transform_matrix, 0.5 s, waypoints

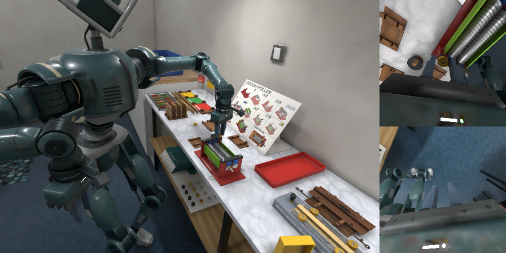R 270 -346 174, 0 1 -100, 26 -96 -1, 25. L 429 269 115, 0 0 -100, -33 -94 0, 33. Base. Camera 623 -551 597, -34 81 -48, 91 41 4
right matrix: 0.965 0.262 0.004 0.270 0.262 -0.965 0.011 -0.346 0.006 -0.010 -1.000 0.174; gripper: 0.025
left matrix: 0.944 -0.330 0.001 0.429 -0.330 -0.944 -0.004 0.269 0.002 0.003 -1.000 0.115; gripper: 0.033
base: 0.000 0.000 0.000

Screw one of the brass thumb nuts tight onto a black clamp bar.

right matrix: 0.965 0.262 0.003 0.270 0.262 -0.965 0.012 -0.346 0.006 -0.010 -1.000 0.174
left matrix: 0.723 0.691 0.004 0.430 0.691 -0.723 0.000 0.269 0.003 0.002 -1.000 0.115
